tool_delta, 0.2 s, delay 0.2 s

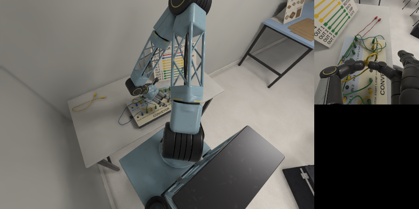R 20 798 599, 55 75 38, 57 0 -82, 6, tips 0 -17 157, 30 95 176, 0 13 160, -30 94 176. Base. Head -37 58. Camera 970, 0 85 53, 100 0 0

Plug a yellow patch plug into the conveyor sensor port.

R508525516509511491494t500513494i500500500m500478486r500501499 B500500500
